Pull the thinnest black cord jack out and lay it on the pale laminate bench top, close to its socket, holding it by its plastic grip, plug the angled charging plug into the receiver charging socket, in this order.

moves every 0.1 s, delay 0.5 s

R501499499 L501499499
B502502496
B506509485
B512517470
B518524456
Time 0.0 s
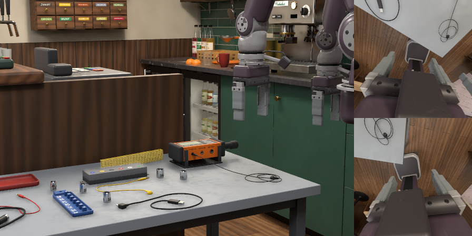C509 R604566649499600501567500574094e623443637 L545556608500600500567500574094e570440578

B523530444
R498500500 B527536435
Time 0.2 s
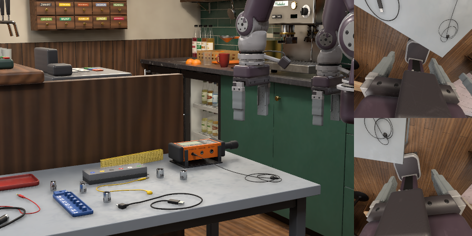C509 R604566649499600501567500574094e623443637 L545556608500600500567500574094e570440579

B529538431
B530538429
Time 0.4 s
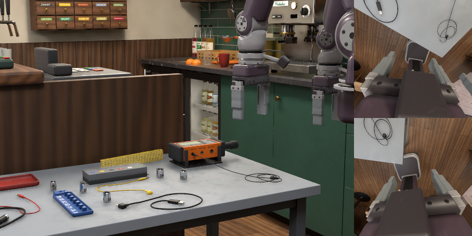C509 R605566649499600500569500572094e622443637 L545556610500600500569500572094e568440579

B529538430
B527535435
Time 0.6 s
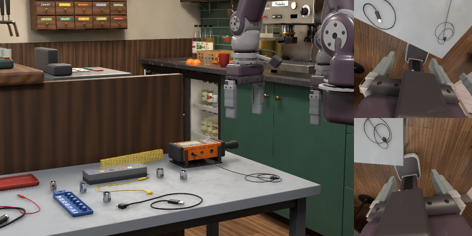C509 R603566650499600501574500567094e620443637 L541556616500600500574500567094e563440583

B523530444
B518524456
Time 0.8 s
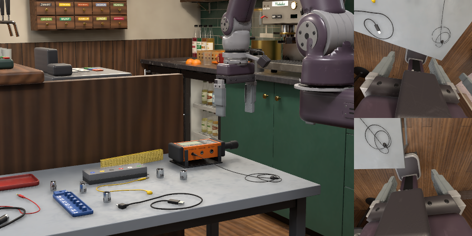C509 R601566652500600501581500559094e618443636 L535556624500600500581500559094e555440588

B512516471
B506508485
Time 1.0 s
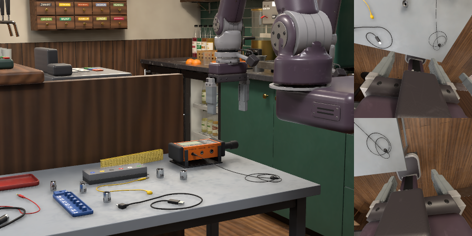C509 R600566654500600501588500548094e613443637 L531556635500600500588500548094e544440599

hold
hold
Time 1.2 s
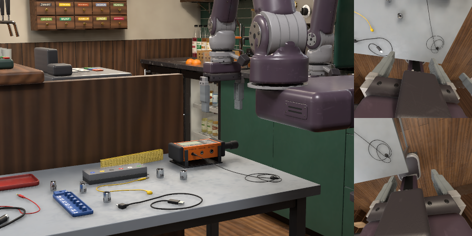C509 R599566656500600501591500541094e612443637 L529556641500600499591500541094e541440603

hold
hold
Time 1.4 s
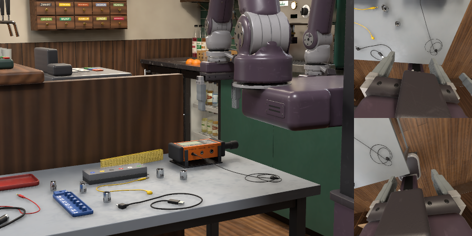C509 R598566657500600501593500536094e610443637 L527556647500600499593500536094e537440608

hold
hold
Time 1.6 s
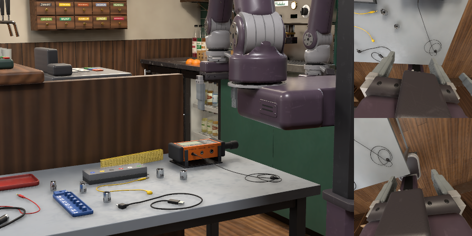C509 R599566657500600501594500534094e610442638 L528556648500600499594500534094e536440610

hold
L500504504
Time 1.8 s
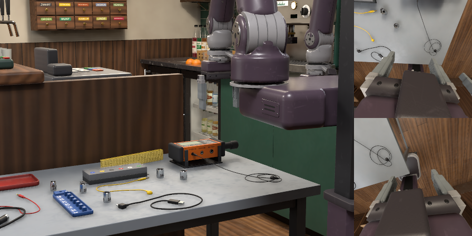C509 R599566657500600501594500534094e610442638 L528556648500600500594500534094e536440610

L497510510500499500500
L494517519500497500500
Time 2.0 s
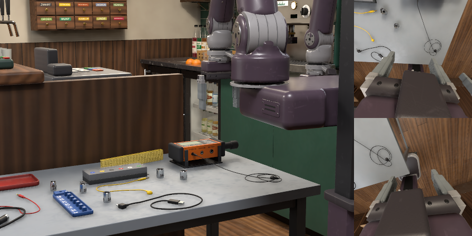C509 R599566657500600501594500534094e610443638 L528556648500600500594500534094e536440611

L492524527500497500500
L491529532501497500500
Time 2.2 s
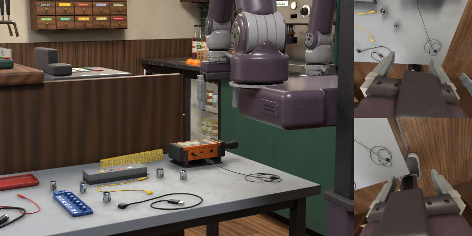C509 R599566657500600501594500534094e610443638 L528556648500600500594500534094e536440610

L491532534501496500500
L491532535501496501500
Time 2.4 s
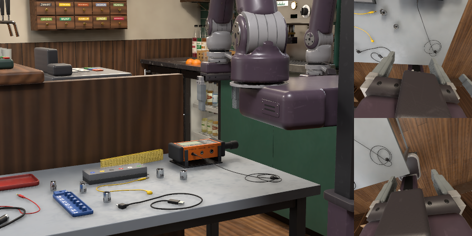C509 R599566657500600501594500534094e610443638 L527558650500600499594500535094e535442613

L490532535502496501500
L491530533502496500500
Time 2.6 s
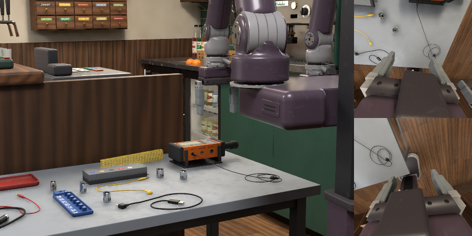C509 R599566657500600501594500534094e610443638 L526564656500600499593500537094e534448619

L492526530502497500500
L494519522502498501500
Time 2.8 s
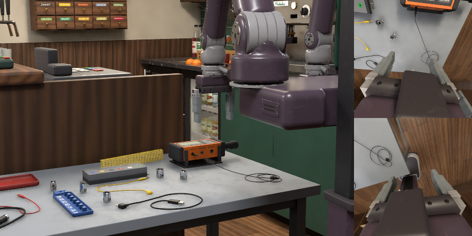C509 R599566657500600501594500534094e610443638 L524569662501600499592500539094e533451623

L496512514501498501500
L498505507
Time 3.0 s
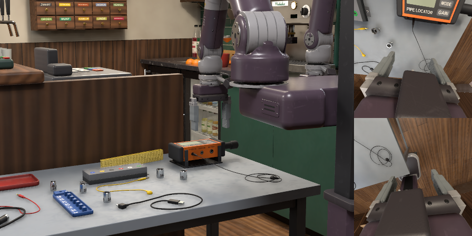C509 R599566657500600501594500534094e610442638 L522578672500600499590500543094e531464632

hold
hold
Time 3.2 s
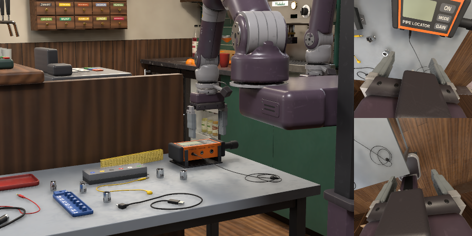C509 R599566657500600501594500534094e610442638 L520584678501600499589500545094e530472636

hold
hold
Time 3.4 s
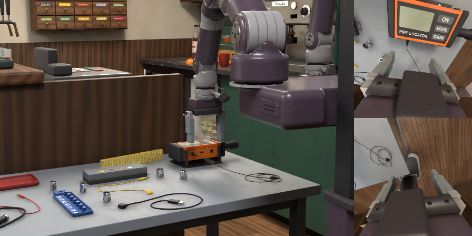C509 R599566657500600501594500534094e610442638 L519588682500600499589500546094e529476638

hold
hold
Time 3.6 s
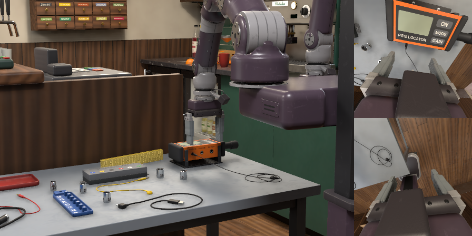C509 R599566657500600501594500534094e610442638 L519588682500600499588500547094e529477639

hold
L495504498500500500470
L489510498500500500460
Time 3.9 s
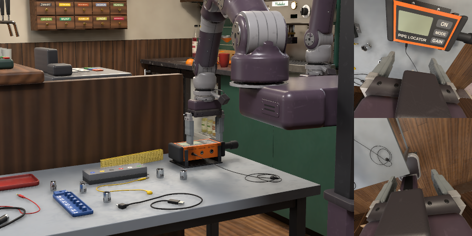C509 R599566657500600501594500534094e610442638 L519588682500600500589500547094e529477638

L485516499501499500460
L484520499501499500464
L489519500
L496515500
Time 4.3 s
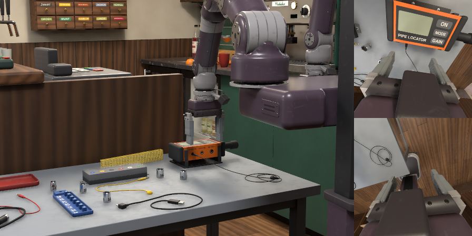C509 R599566657500600501594500534094e610442638 L519588682500600500589500546094e529477639

L500508500
hold
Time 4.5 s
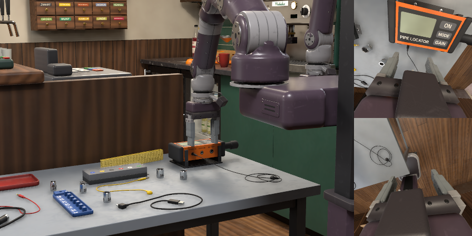C509 R599566657500600501594500534094e610443638 L517590682500600499588500547058e528479639

hold
L501499499500500500478
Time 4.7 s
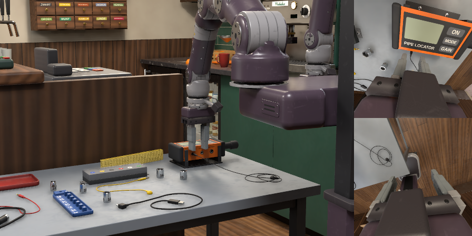C509 R599566657500600501594500534094e610442638 L513595682500600500588500547022e525483639

hold
hold
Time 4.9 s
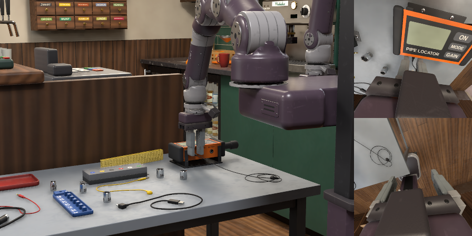C509 R599566657500600501594500534094e610442638 L512599682500600500588500547022e524486640

hold
hold
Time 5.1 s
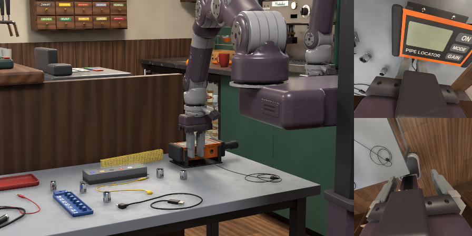C509 R599566657500600501594500534094e610442638 L512599682500600500588500547022e524487640

hold
L503499495
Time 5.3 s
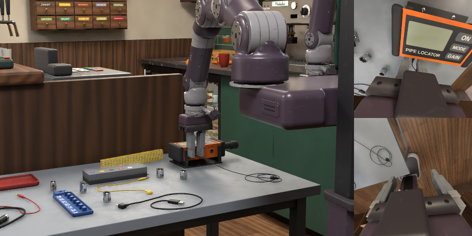C509 R599566657500600501594500534094e610442638 L512600682500600500588500547007e524487640

L505499489
L507501482500499500500
L507504478499496500500
L500511480499490500500
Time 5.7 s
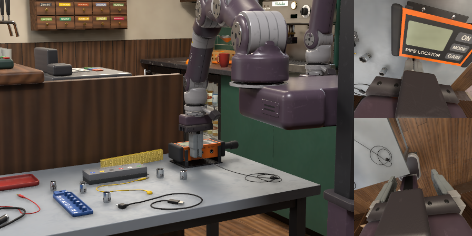C509 R599566657500600501594500534094e610442638 L512600682500600500588500547006e524487640

L493515486500486500500
L492515490500488500500
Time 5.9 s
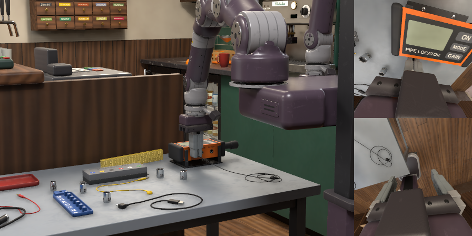C509 R599566657500600501594500534094e610442638 L513600681500600501588500547006e525486640

L495512494500492500500
L498509497500496500500
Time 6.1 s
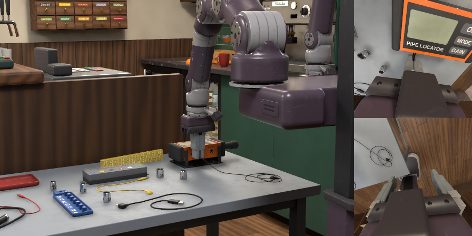C509 R599566657500600501594500534094e610442638 L514600678500600501587500549006e525485639

L500507498
L501504499
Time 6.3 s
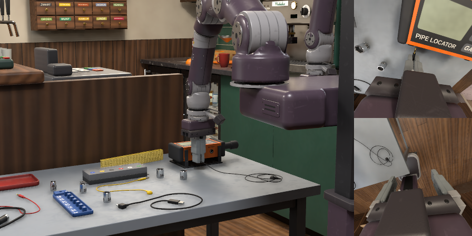C509 R599566657500600501594500534094e610442638 L513604674500600500581500558006e524486639

hold
hold
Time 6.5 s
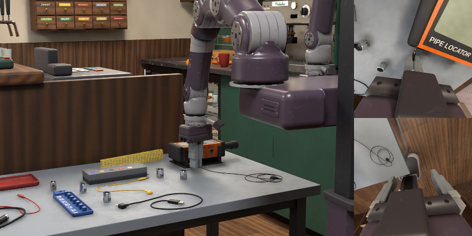C509 R599566657500600501594500534094e610443638 L511607672500600500577500564006e522488639

L500499499500500500512
L500498499
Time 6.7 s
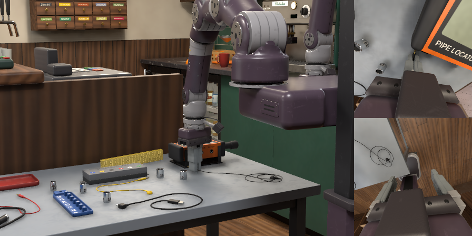C509 R599566657500600501594500534094e610442638 L511609672500600500576500565006e522490639

L501497499
hold
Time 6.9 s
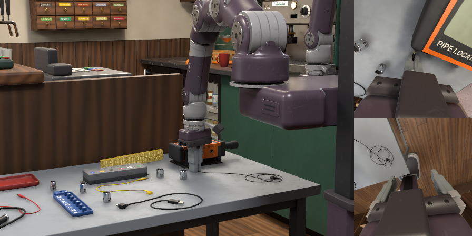C509 R599566657500600501594500534094e610442638 L511609672500600500576500564006e522490639

hold
hold
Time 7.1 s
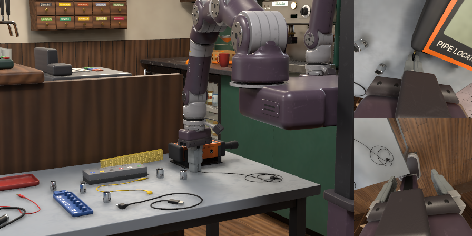C509 R599566657500600501594500534094e610443638 L511609672500600500576500564018e522490639

hold
hold
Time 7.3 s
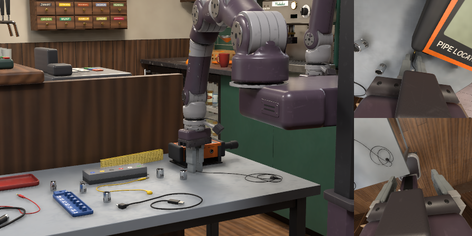C509 R599566657500600501594500534094e610443638 L511608672500600500576500564018e522490639

L500491499
L499483497500500500503
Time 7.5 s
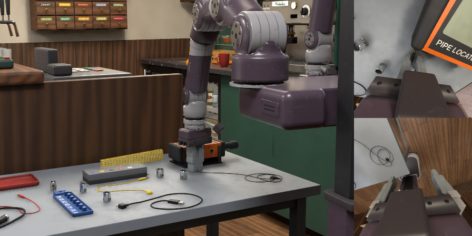C509 R599566657500600501594500534094e610443638 L511608672500600500576500564018e522490639

L494477487
L489475476500499500500
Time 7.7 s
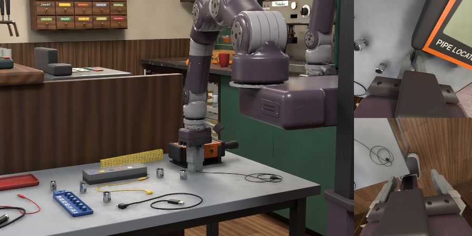C509 R599566657500600501594500534094e610442638 L511608672500600500576500564018e522490639

L483478466500498500500
L480484459500498500503
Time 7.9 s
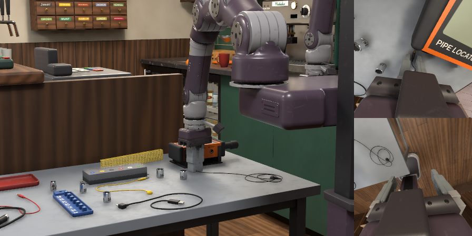C509 R599566657500600501594500534094e610443638 L511607672500600500576500564018e522488639

L479487456499498500500
L478488455499498500500
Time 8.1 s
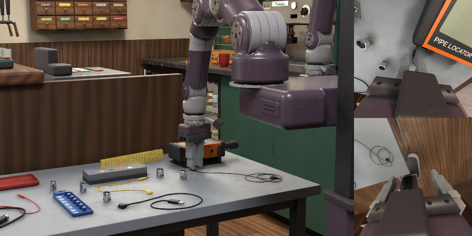C509 R599566657500600501594500534094e610443638 L510602670500600500576500564021e521483637

L478489455
L478490455499499500503
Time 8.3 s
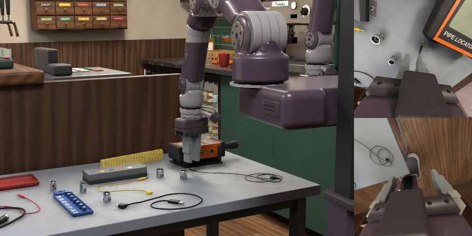C509 R599566657500600501594500534094e610443638 L508598665500600500576500565021e520480636

L478492454499498500500
L478495454
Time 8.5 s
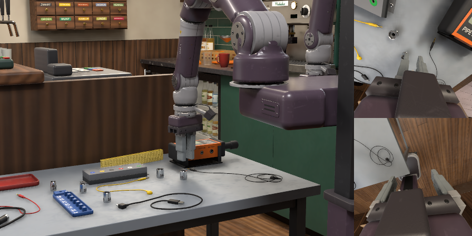C509 R599566657500600501594500534094e610443638 L502594654500600501575500567024e514472629

L478499455499498501500
L477502455499498501503
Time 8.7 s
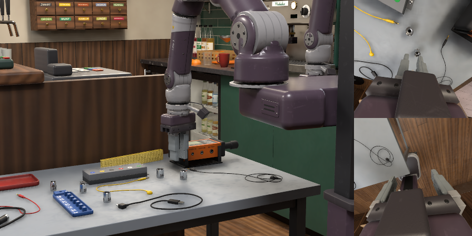C509 R599566657500600501594500534094e610443638 L498592647500600501574499567024e512470626

L478506455
L479509455499498500500
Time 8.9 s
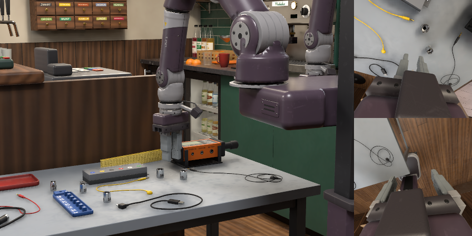C509 R599566657500600501594500534094e610443638 L491590635500600501573499568027e504466618

L478510455
L478509455500499500504
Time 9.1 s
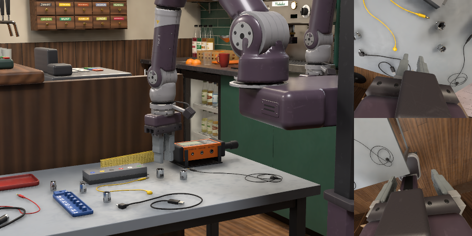C509 R599566657500600501594500534094e610443638 L486590625500600501572499569027e499465612

L478510455500498501500
L479510457
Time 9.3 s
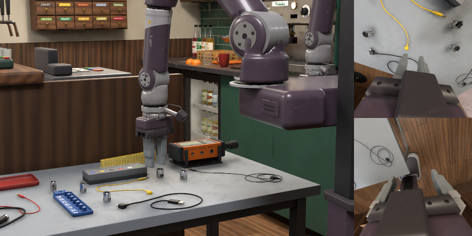C509 R599566657500600501594500534094e610443638 L481591616500600501572500570030e494465606

L484508466499499501500
L490505476
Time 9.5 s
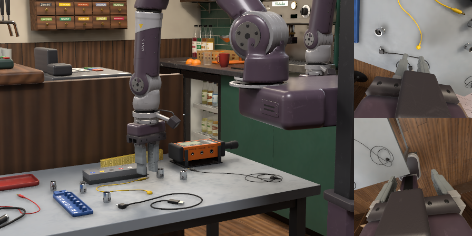C509 R599566657500600501594500534094e610443638 L477593609500600500571499571030e491466603

L495502487
L499500495
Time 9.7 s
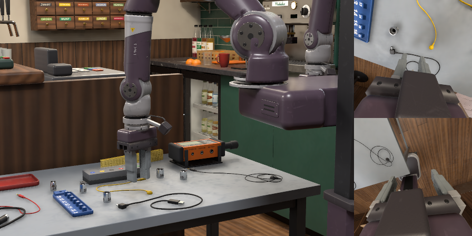C509 R599566657500600501594500534094e610443638 L472595600501600501570499571034e486468596

hold
hold
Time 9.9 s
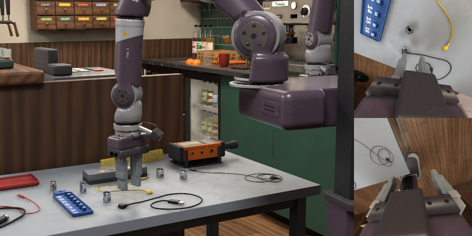C509 R599566657500600501594500534094e610443638 L467598590500600500569500572034e480471586

L500505498500501500493
L500511497500502500489
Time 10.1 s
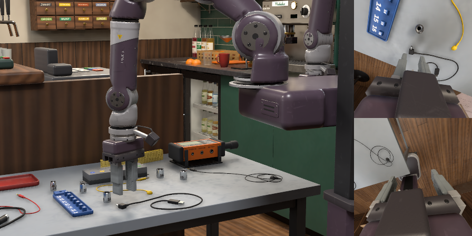C509 R599566657500600501594500534094e610443638 L466599587500600500569500572034e479472584

L501513497
L501513497500501500500
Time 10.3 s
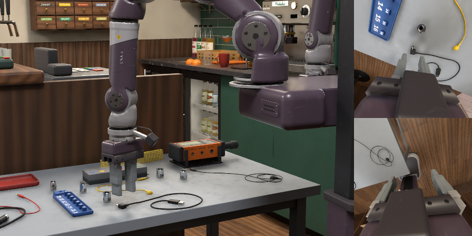C509 R599566657500600501594500534094e610443638 L466599587500600500569500572034e479472584

L502511498
L501508499
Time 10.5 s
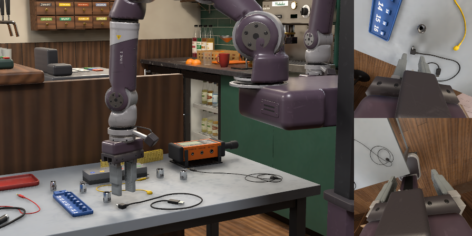C509 R599566657500600501594500534094e610443638 L465600586500600500570500572026e479473583

L501504500
hold
